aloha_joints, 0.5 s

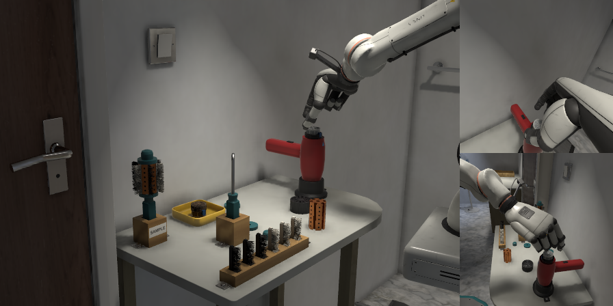R joints 8 -18 136 120 -32 -56, 559 -147 233, 47 1 -88, 42 -88 21, 33, tips 22 29 176, 21 105 178, 9 62 102, -14 57 88, -31 56 80. Torso joints 402. Camera -81 1274 546, 52 -82 -26, -85 -53 0
[0.139, -0.306, 2.382, 2.094, -0.557, -0.969, 0.24, 0.022, 0.029, 0.176, 0.021, 0.105, 0.178, 0.009, 0.062, 0.102, -0.014, 0.057, 0.088, -0.031, 0.056, 0.080, 0.402]

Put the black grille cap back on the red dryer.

[0.163, -0.368, 2.441, 1.486, -0.207, -1.102, 0.35, 0.022, 0.020, 0.176, 0.021, 0.114, 0.178, 0.008, 0.062, 0.105, -0.014, 0.057, 0.094, -0.030, 0.056, 0.084, 0.402]
